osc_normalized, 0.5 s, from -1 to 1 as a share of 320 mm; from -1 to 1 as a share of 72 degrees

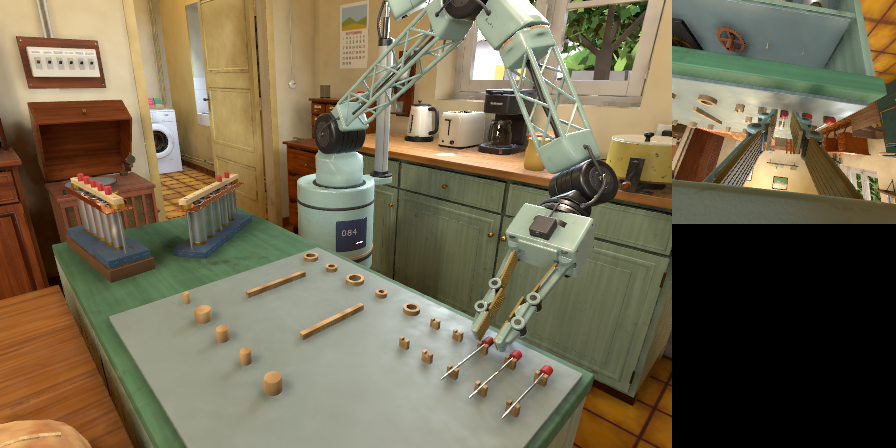R 929 -161 40, 22 -79 -57, 96 27 0, 28. Base. Camera 1318 -637 426, -85 41 -34, 44 90 0

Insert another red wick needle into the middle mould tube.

[0.002, -0.002, -0.006, 0.000, 0.000, 0.000, 0.92, 0.000, 0.000, 0.000]
